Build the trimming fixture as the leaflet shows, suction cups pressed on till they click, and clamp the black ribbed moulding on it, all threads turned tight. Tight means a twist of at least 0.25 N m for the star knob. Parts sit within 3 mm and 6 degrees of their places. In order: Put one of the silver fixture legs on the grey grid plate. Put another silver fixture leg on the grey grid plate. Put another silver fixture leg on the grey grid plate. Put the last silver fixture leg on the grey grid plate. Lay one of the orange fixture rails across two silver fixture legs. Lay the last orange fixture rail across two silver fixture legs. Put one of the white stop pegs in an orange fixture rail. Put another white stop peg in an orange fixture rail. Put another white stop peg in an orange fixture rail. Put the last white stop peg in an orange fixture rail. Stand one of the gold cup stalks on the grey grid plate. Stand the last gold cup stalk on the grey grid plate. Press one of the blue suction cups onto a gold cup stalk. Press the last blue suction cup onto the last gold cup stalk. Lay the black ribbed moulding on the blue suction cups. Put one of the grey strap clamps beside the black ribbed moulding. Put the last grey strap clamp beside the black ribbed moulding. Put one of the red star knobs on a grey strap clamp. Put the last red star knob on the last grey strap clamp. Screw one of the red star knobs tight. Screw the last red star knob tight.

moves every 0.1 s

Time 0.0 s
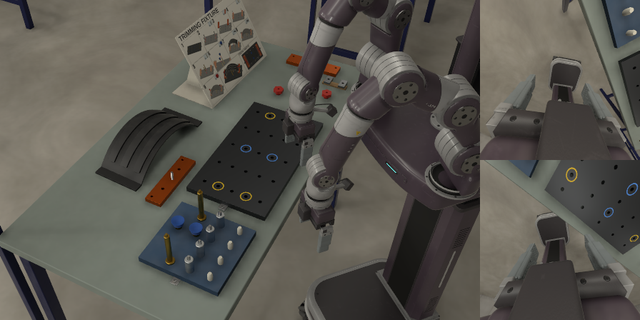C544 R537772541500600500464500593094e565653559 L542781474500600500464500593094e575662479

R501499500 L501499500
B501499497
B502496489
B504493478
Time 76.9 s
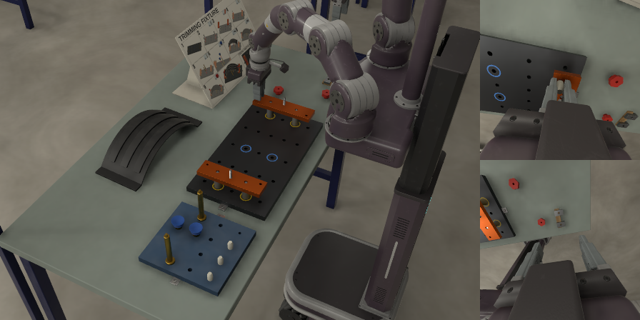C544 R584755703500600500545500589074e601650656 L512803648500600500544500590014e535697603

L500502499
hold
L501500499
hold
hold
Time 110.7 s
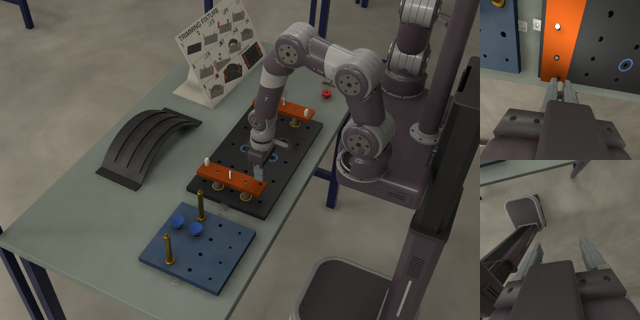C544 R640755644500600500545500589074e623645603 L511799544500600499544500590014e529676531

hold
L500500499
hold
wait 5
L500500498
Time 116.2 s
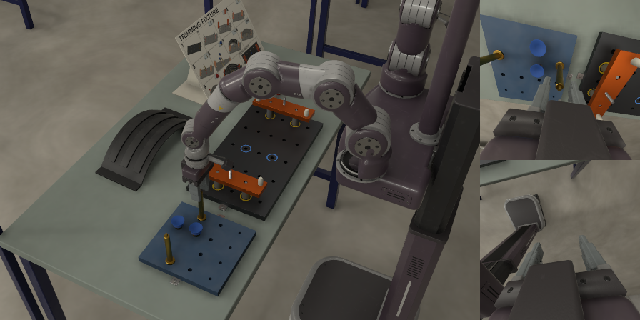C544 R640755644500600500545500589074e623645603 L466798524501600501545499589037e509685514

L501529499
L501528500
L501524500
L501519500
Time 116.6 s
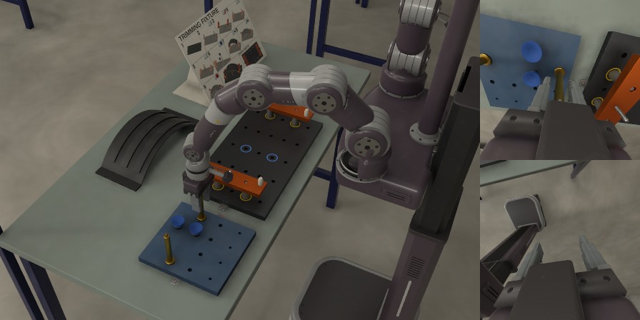C544 R640755644500600500545500589074e623645603 L466808524501600501545499589037e505694515

L500511499
hold
L501499499
L502499500500500500462
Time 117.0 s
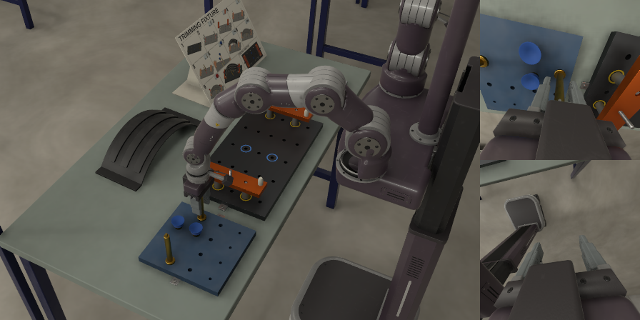C544 R640755644500600500545500589074e623645603 L466811524501600501545499589037e505696515

L501499500
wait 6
L501498500
hold
hold
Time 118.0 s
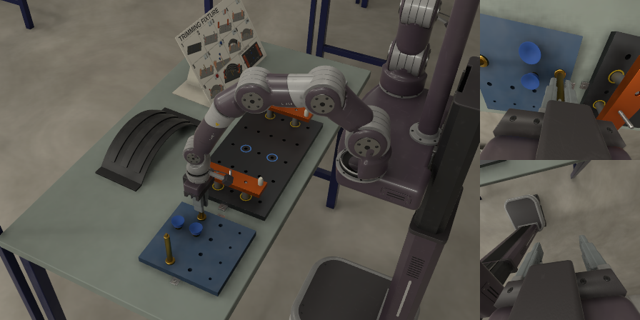C544 R640755644500600500545500589074e623645603 L466811524501600500545499590015e505696515

hold
L501488500
L501475500
L501460500
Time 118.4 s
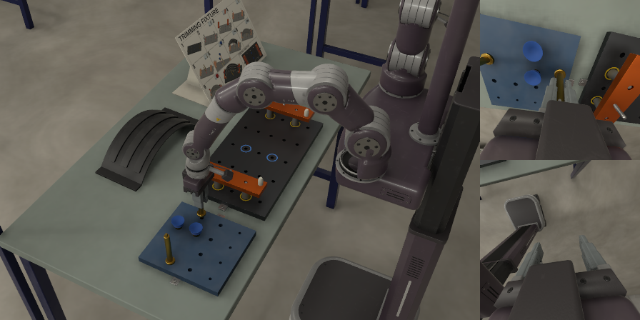C544 R639755644500600500545500589074e623645603 L466805524501600501545499589015e506693515

L502453501
L506451510
L510457521
L516470535
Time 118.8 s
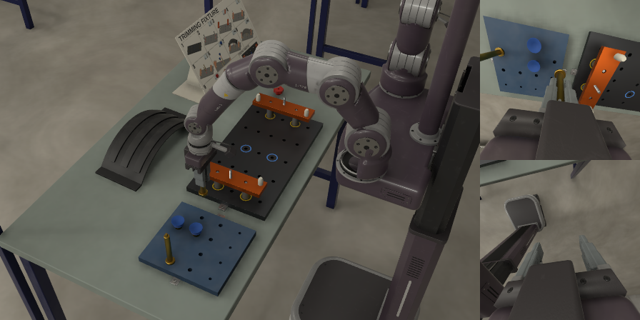C544 R640755644500600500545500589074e623645603 L469786530500600500545500589015e513679516

L520484545
L522494550
L522498551
L523499551
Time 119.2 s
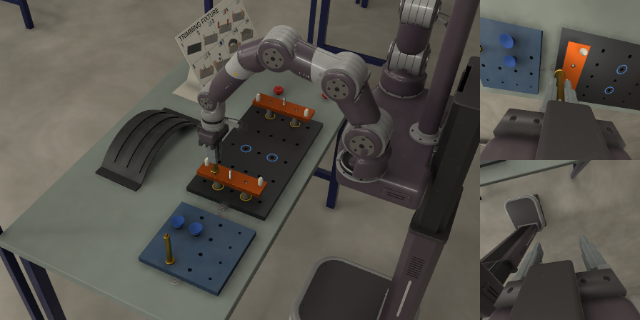C544 R640755644500600500545500589074e623645603 L478784550501600500545500589015e519675527

L523499551
L523499551
L522499551
L522499550
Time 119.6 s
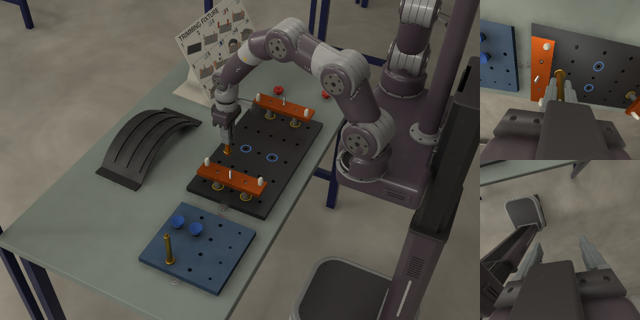C544 R640755644500600500545500589074e623645603 L487784571501600500545500589015e524677539

L522500550
L523500551
L522501550
L521511546
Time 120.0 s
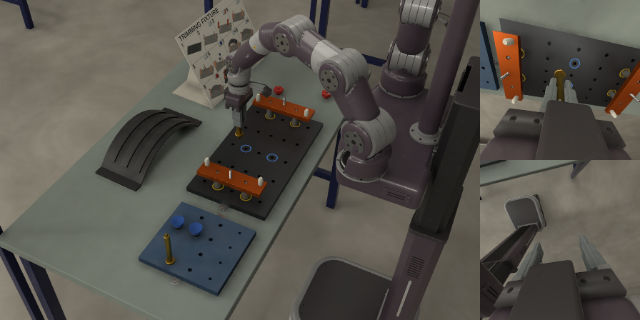C544 R640755644500600500545500589074e623645603 L496785592501600500545500589015e529681550

L518523540
L512535526
L505539512501500501500
L501534502
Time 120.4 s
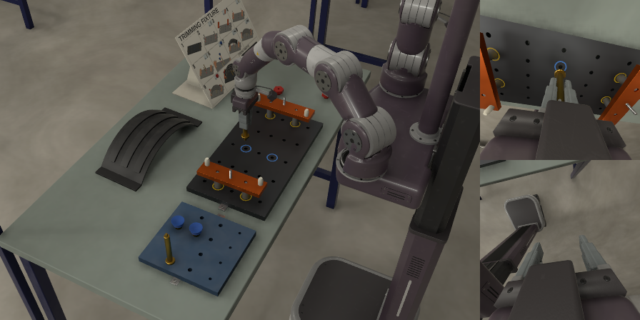C544 R640755645500600500545500589074e623645603 L500799602501600499545500589015e530693559

L501524499
L501512499
hold
hold
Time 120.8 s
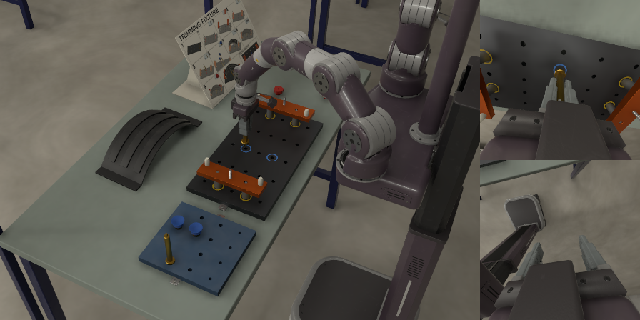C544 R640755644500600500545500589074e623645603 L500804602500600500545500589015e529698560

hold
hold
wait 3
L502502498
L503506498
